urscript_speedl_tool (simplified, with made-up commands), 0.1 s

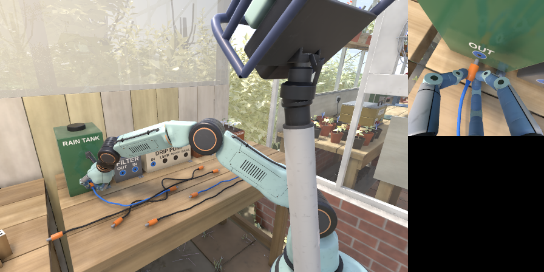R -449 479 756, -52 78 34, 78 27 57, 7, tips 0 -24 145, 7 2 148, -2 2 146. Base. Camera 527, 0 32 95, 100 -1 0

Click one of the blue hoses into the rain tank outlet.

speedl(in_tool([0.025, -0.011, 0.020, 0.00, 0.00, 0.00]), a=5)
rq_move(206)
set_thumb([0.000, 0.000, 0.000])
set_index([0.000, 0.000, 0.000])
set_middle([0.000, 0.000, 0.000])
set_base([0.000, 0.000, 0.00])
